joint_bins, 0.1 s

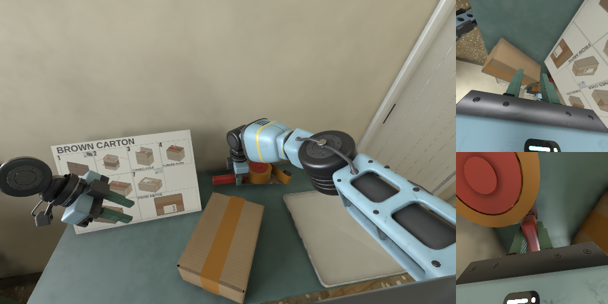R joints 93 3 -121 36 112 -66 -61, 607 -128 50, 1 0 -100, -100 -2 -1, 22. L joints 108 63 -111 114 113 -47 -46, 419 203 195, 7 -58 -81, 99 11 1, 35. Torso joints 507. Base. Head -9 40. Camera 112 -13 621, 76 -11 -64, -15 -99 0

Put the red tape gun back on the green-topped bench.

123 124 129 118 128 128 123 0 128 128 128 128 128 128 128 81 128 128 128 128 128 128
